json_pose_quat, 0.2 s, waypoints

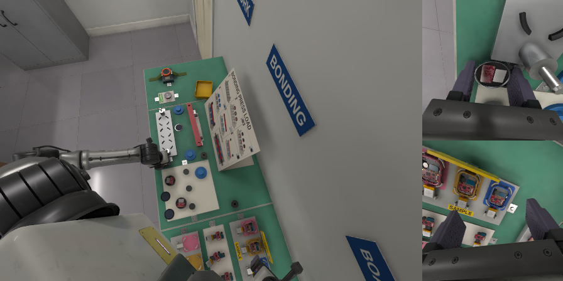R 160 -264 117, 18 -6 -98, -7 -100 5, 94. L 193 354 17, 5 -1 -100, 83 -55 5, 51. Base. Head 41 69. Camera 202 37 845, 27 24 -93, 65 -76 0
{"right": {"position": [0.160, -0.264, 0.117], "rotation": [0.028, 0.995, -0.031, 0.089], "gripper": 0.094}, "left": {"position": [0.193, 0.354, 0.017], "rotation": [0.018, 0.880, 0.473, 0.021], "gripper": 0.051}, "base": [0.000, 0.000, 0.000], "head": [0.713, 1.199]}

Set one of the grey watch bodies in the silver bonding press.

{"left": {"position": [0.193, 0.354, 0.038], "gripper": 0.047}}
